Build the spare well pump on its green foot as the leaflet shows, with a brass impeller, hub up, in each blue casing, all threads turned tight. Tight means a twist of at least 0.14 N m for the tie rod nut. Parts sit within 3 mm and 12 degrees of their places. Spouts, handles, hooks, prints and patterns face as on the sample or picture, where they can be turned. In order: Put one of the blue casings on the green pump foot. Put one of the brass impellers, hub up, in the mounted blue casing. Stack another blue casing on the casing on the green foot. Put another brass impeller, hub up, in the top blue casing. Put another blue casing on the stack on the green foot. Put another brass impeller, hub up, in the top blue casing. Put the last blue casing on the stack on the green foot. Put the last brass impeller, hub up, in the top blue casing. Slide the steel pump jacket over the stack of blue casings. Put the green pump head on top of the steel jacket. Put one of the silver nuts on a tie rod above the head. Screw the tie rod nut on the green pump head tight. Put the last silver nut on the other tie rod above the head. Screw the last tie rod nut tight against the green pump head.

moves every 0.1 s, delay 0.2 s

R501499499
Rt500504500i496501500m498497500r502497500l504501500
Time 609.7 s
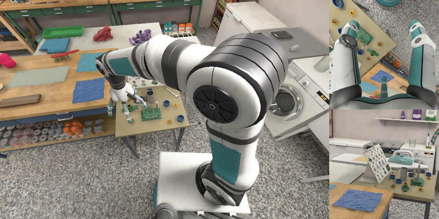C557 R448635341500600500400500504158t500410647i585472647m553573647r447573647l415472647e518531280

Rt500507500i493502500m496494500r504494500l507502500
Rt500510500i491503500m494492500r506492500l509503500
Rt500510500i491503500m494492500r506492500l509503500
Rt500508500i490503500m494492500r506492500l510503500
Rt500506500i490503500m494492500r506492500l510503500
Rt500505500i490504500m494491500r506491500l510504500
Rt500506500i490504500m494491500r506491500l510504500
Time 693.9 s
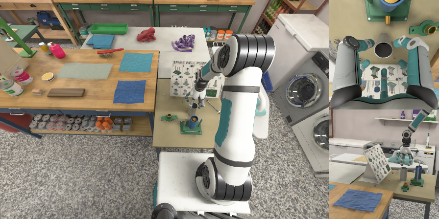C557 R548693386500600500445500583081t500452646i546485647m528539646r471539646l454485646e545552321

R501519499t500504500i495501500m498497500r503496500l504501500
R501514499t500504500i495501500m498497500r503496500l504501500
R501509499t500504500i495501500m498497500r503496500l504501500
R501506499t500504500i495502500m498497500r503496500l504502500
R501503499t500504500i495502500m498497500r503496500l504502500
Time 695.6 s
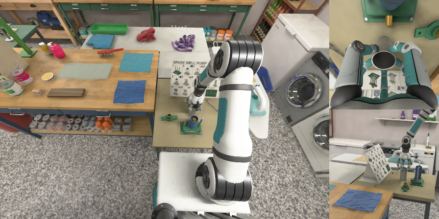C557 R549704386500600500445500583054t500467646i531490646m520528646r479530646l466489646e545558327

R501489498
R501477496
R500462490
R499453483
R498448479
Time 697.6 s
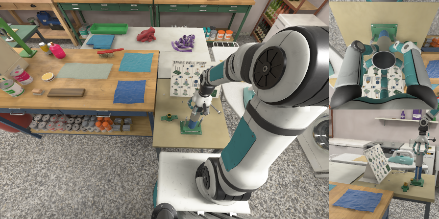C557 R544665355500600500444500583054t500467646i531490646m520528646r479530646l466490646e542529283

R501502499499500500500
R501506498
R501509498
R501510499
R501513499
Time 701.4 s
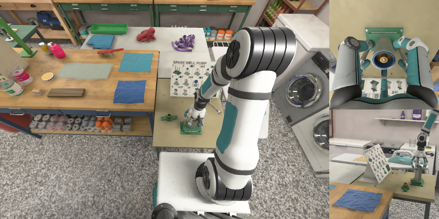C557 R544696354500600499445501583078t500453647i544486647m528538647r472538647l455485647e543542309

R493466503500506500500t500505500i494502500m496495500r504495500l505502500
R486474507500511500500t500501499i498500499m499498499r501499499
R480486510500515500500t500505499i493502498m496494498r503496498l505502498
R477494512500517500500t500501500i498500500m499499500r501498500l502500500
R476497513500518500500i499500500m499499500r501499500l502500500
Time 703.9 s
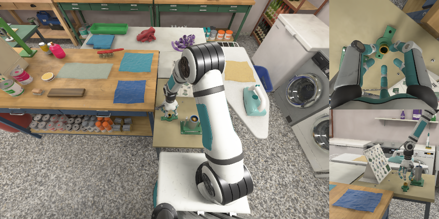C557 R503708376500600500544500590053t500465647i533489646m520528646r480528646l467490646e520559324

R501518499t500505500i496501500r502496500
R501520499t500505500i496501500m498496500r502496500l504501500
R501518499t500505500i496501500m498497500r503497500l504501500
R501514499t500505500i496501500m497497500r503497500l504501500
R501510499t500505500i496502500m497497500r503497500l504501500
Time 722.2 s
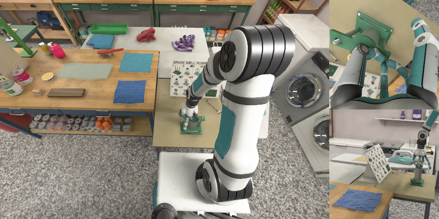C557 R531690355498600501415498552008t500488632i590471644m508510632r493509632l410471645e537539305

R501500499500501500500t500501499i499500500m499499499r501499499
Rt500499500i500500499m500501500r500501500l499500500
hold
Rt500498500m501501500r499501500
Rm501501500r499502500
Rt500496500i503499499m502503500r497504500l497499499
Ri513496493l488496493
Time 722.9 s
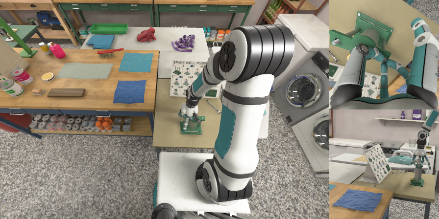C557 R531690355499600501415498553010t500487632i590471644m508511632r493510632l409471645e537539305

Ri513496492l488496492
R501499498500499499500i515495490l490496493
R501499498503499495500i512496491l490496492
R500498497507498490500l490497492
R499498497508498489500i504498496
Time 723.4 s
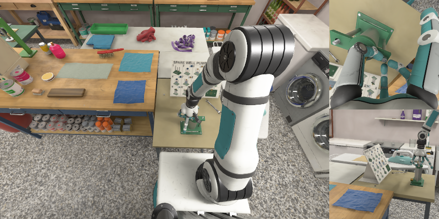C557 R531690355500600501415499553018t500483632i606466635m510514632r490514632l396466637e537539305

R499499498508499490500i502499498l496499496
R497500503506500494500
R494499509503502498500i501500499m500501500
R497499509501518500500
R500499505500539500500
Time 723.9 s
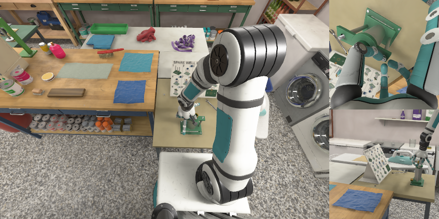C557 R530690356516598513415506552019t500482632i612463630m510514632r490514632l388464630e531538302

R502500503500552500500
R502501502500555500500t500505498
R502501502501555500500t500505498
R502501502501555501500
R503501503501555501500t500506497
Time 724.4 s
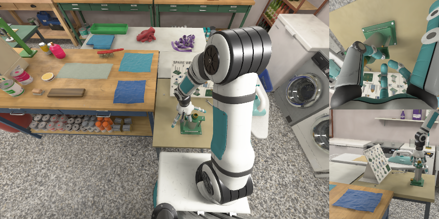C557 R530690358521598498475507597021t500479634i612464629m510515632r490514632l388464629e529541307

R503501503500554501500
R501501499500537501500t500506497
R499500493t500506497
R500499491500486500500t500505497
R501498493500461500500t500502499
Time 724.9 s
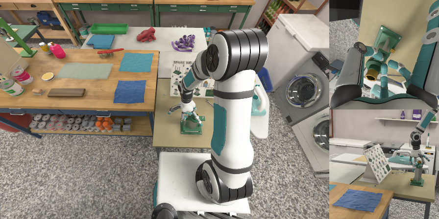C557 R531690357513598484554507584019t500483632i612464629m510515632r490514632l388464629e532544312

R501498495500449500500t500498501
R501498497500446500500t500497502
R501499498500446500500t500497502
R502499499500446500500
R502499500500446500500
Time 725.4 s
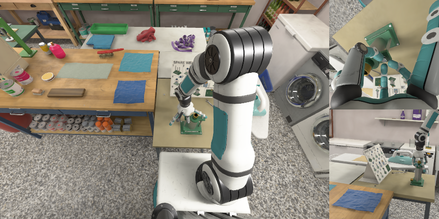C557 R531690355521598495490507599018t500484632i612464629m510515632r490514632l388464629e530541307

R501499501500447500500
R498499503500464500500
R494499506
R495500505500516501500
R499500504501540501500
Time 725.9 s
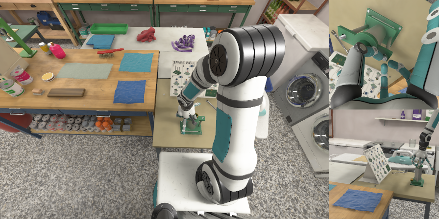C557 R530690357516598513415507552019t500482633i612464629m510515632r490514632l388464629e531538303

R501500502501552500500t500504497
R502501502500556500500
R502501502500556500500t500505496
R502501502500556500500t500506496
R503501503501556500500t500506497
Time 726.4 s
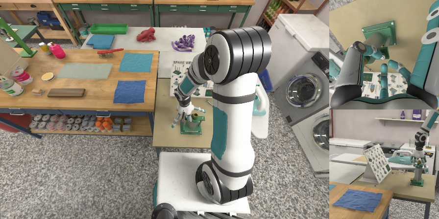C557 R531690358521598499474507596021t500479634i612464629m510515632r490514632l388464629e530541307

R503501503501555500500t500506497
R501500499501538501500t500506497
R499499493t500507497
R500498491500486500500
R501498493500462500500t500502499
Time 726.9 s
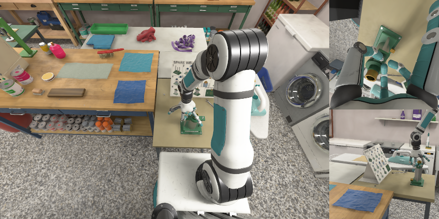C557 R531690357513598484553506584019t500483632i612464629m510515632r490514632l388464629e532544312

R501498495500449500500t500497501
R501499497500446500500t500496502
R501499498500446500500
R502499499500446500500
R502499500500446500500
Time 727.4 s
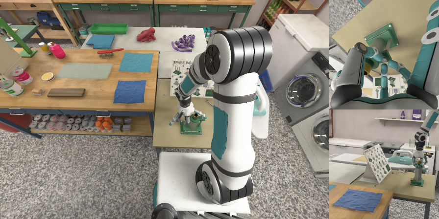C557 R531690355521598498480507598019t500483632i612464629m510515632r490514632l388464629e530541307

R501499501500447500500
R498499503501464500500
R494499506501487500500
R495500505500516500500
R499500504500540500500
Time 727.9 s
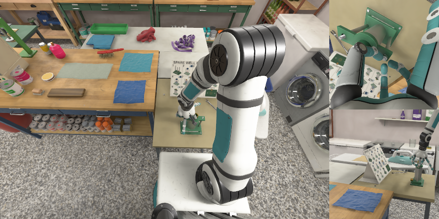C557 R530690357516598514415506552019t500482633i612464629m510515632r490514632l388464629e531538303

R501500503500552500500t500504498
R502501502500555500500t500505497
R502501502501556501500t500506497
R502501502501557501500
R503501503500556500500t500506496
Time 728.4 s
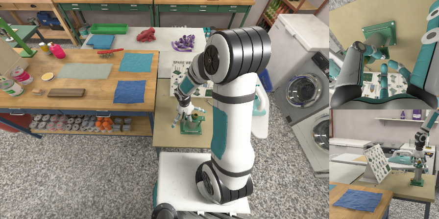C557 R530690358521598501464507593022t500479634i612464629m510515632r490514632l388464629e529541307

R503501503500554500500t500506496
R501500499501538500500t500506497
R499499494t500507497
R499499492500487500500
R501498493500462500500
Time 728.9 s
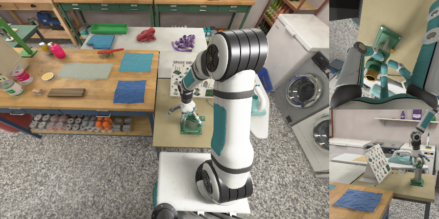C557 R531690357514598484553506584019t500483632i612464629m510515632r490514632l388464629e532544312

R502498495500449500500t500501499
R501499496500446500500t500497501
R501499498500445500500t500496502
R502499499500446500500t500496502
R502499499500446500500
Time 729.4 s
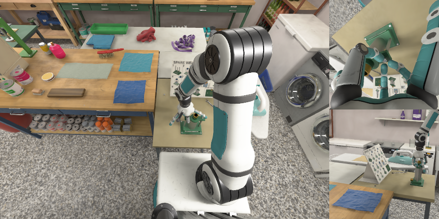C557 R531690355521598498480506598017t500485631i612464629m510515632r490514632l388464629e530541307

R501499500500448500500
R501499500500464500500
R501499500500485500500
hold
hold
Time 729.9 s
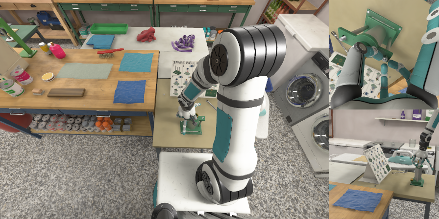C557 R531690356516598513415507552019t500482632i612464629m510515632r490514632l388464629e531538303

R497499503
R494499506500504500500
R496500505500523500500
R500500503501543500500
R502501502501553500500t500505497
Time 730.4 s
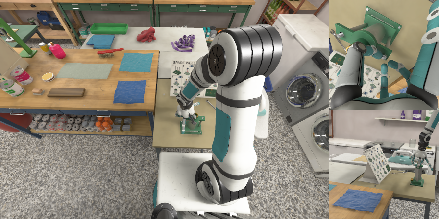C557 R530690357516598513416507553021t500480634i612464629m510515632r490514632l388464629e531538303

R502501502500555500500t500506497
R502501502500555501500
R502501503501555501500t500506497
R503501503501555500500t500506497
R502502503500552500500t500507497
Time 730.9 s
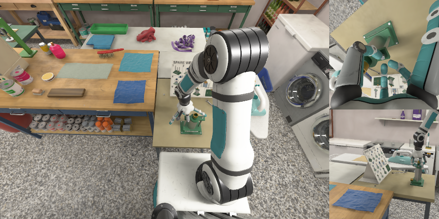C557 R531690358520598493498507600021t500480634i612464629m510515632r490514632l388464629e530542309

R501501498500533500500
R500500493501509500500t500507497
R500498492501480500500
R502498493500458500500
R502498495500448500500t500501499
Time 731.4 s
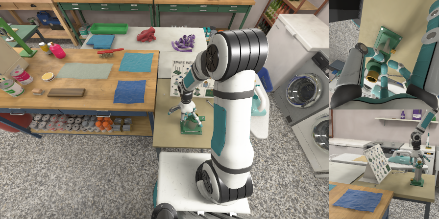C557 R531691356514598485550506587017t500485631i612464629m510515632r490514632l388464629e532544311

R501499497500446500500t500497501
R501499498500446500500t500496502
R501499499500446500500t500496502
R501499500500446500500
R501499501500450500500
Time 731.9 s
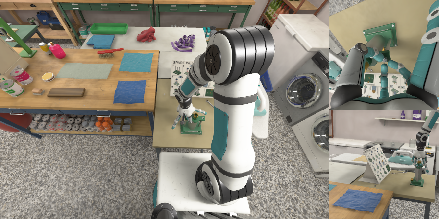C557 R531690355521598503457507590018t500484632i612464629m510515632r490514632l388464629e530540306

R497499503500468500500
R494499506500492500500
R496500506500521500500
R500500504501543500500
R502501502501554501500
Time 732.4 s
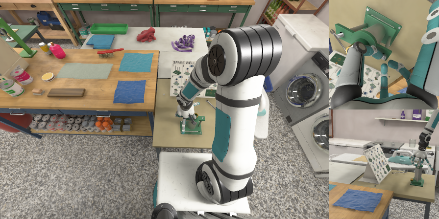C557 R530690357516598513415507553021t500480634i612464629m510515632r490514632l388464629e530538303

R502501502500556501500t500505497
R502501502500556500500t500506497
R502501503500556500500
R503501503501556500500t500506496
R503501503501552500500t500506496
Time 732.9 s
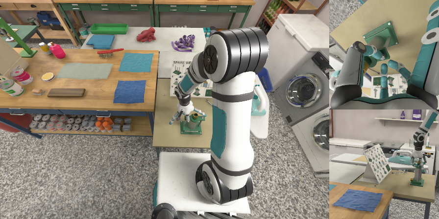C557 R531690358520598494498507600021t500480634i612464629m510515632r490514632l388464629e530542309

R501500498501534500500t500507496
R499499493500510500500t500507497
R500499491500481501500
R502498493500458500500
R502498495500448500500t500500501
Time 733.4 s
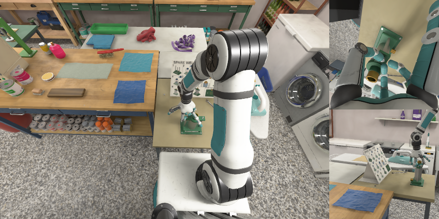C557 R531691356514598484550506587017t500485631i612464629m510515632r490514632l388464629e532544311

R500499497500446500500t500497501
R501499498500446500500t500496502
R502499499500446500500
R502499500500446500500t500498501
R501499502500450500500
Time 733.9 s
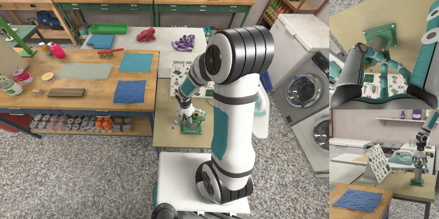C557 R531690355521598502457507590018t500484632i612464629m510515632r490514632l388464629e530540306

R497499504500468500500
R493499506501492500500
R496500505501521500500
R500500503500543500500
R502501502500554501500t500504497
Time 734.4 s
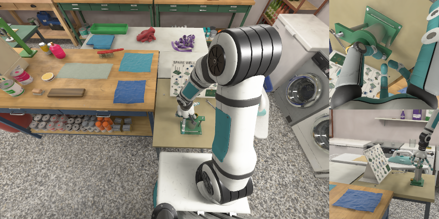C557 R529690357517598513417507556021t500479634i612464629m510515632r490514632l388464629e530538304

R502501502500556501500t500505497
R502501502500556500500t500506497
R502500503500556500500t500506497
R503501503501556500500t500506497
R503501503501552500500t500507497
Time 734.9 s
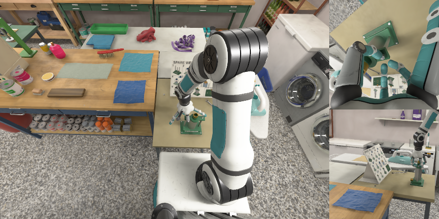C557 R531690358520598493498507600021t500480634i612464629m510515632r490514632l388464629e530542309

R501500498501534500500
R499500493500510500500t500507497
R499499492500481500500
R501498493500458500500t500503498
R502498495500448500500t500501499
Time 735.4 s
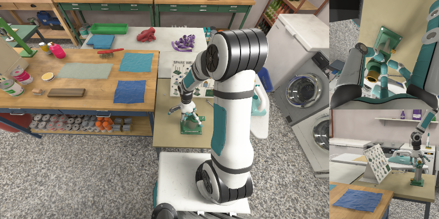C557 R531691356514598484550507587017t500485631i612464629m510515632r490514632l388464629e532544311

R501499497500446500500t500498501
R501499498500446500500t500496502
R502499499500446500500t500496502
R502499500500446500500
R500499501500450500500
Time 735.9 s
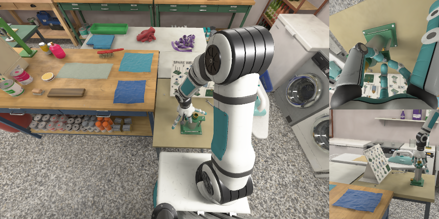C557 R531690355521598503457507590018t500484632i612464629m510515632r490514632l388464629e530540306

R497499504500468500500
R494499506500492500500
R496500505500521500500
R500500503501543501500
R502501502501554501500
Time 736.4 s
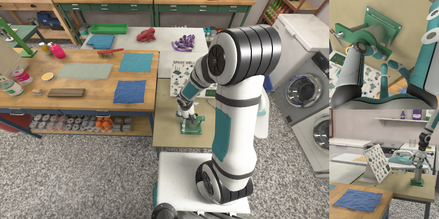C557 R530690357516598513415507553021t500480634i612464629m510515632r490514632l388464629e530539304

R502501502500556500500t500505497
R502501502500556500500
R502501502500556500500t500506497
R503501503501556500500t500506497
R503501503501552500500t500506497
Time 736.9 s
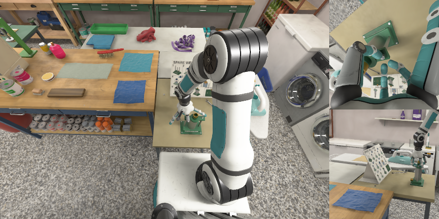C557 R531691358520598494498507600021t500479634i612464629m510515632r490514632l388464629e530542309

R501500498501534501500t500507497
R499499493500510501500
R500499492500481500500
R501499493500459500500t500503498
R501498495500448500500t500501499
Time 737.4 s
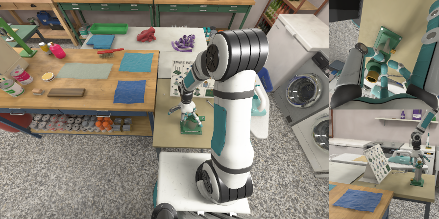C557 R531691356514598485549507587017t500485632i612464629m510515632r490514632l388464629e532544311

R501498497500446500500t500498500
R501499498500446500500t500496502
R502499499500446500500
R502499500500446500500
R501499501501450500500
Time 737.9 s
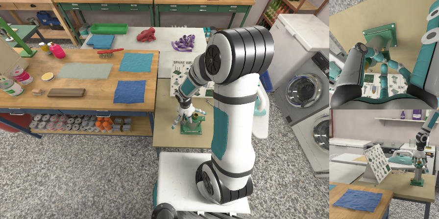C557 R531691355521598502457507590018t500484632i612464629m510515632r490514632l388464629e530540306

R501499500501468500500
hold
hold
hold
R497499502
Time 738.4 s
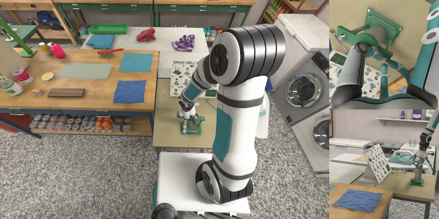C557 R531690356516598514414506551019t500483632i612464629m510515632r490514632l388464629e531538303

R494499505500504500500
R496500505500522500500
R500500504500542500500
R502501503500553501500
R502501502500555501500t500505497
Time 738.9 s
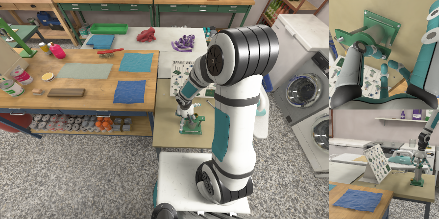C557 R530690358518598512422507562021t500479634i612464629m510515632r490514632l388464629e530539304

R502501502500555500500
R502501503501555500500t500506496
R503501503501556500500t500506497
R503501503501552500500t500506497
R501500498500533500500t500507497
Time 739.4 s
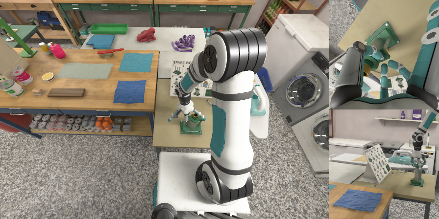C557 R531691358520598492508507599021t500480633i612464629m510515632r490514632l388464629e530543310

R500499492500509501500
R500499491501480501500
R501498493501458500500
R501498496500448500500t500499500
R501499498500446500500t500496502
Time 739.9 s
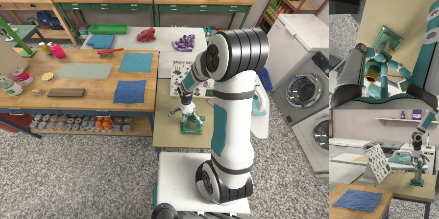C557 R531691355516598487535506593017t500486631i612464629m510515632r490514632l388464629e532543310

R501500498500446500500
R502499499500446500500
R502499500500446500500
R501498501501449500500
R497499503501468500500
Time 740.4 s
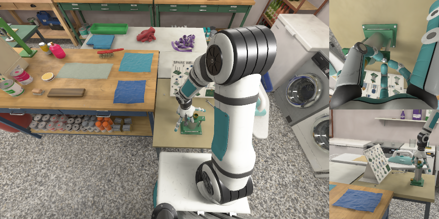C557 R531691355519598506440507580019t500483632i612464629m510515632r490514632l388464629e530540305

R494499506500492500500
R496500506500521500500
R500500504500543500500
R501501502500554500500
R502501502500556500500t500505497
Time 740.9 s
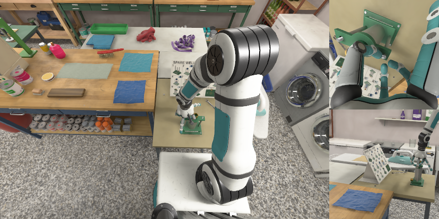C557 R530691358517598512422506562021t500479635i612464629m510515632r490514632l388464629e530539304

R502501502501556500500t500506497
R502501503501556500500t500506497
R503501503500556501500t500506497
R503501503500552501500t500506496
R501500498501534500500t500507496
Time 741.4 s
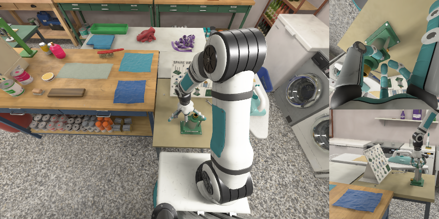C557 R531691358519598490518507598021t500480634i612464629m510515632r490514632l388464629e530543311

R499499493501510500500
R499498491500481500500t500506497
R501498493500458500500
R501499496500448500500t500498501
R501499497500446500500t500496502
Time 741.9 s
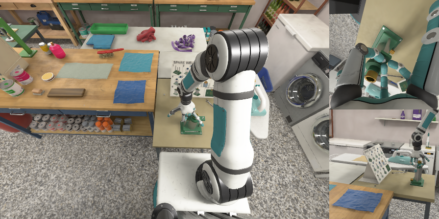C557 R531691355516598487535507593016t500487630i612464629m510515632r490514632l388464629e531543310

R501499498500446500500t500496502
R502499499500446500500
R502499500500446500500t500499501
R501498501501450500500
R497499503501469500500
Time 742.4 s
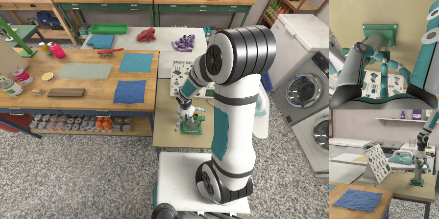C557 R531691355520598505448507585019t500483632i612464629m510515632r490514632l388464629e530540305

R494500506500492500500
R496500506500521500500
R500500504500543500500
R501500502500553500500
R502500502500556500500t500505497
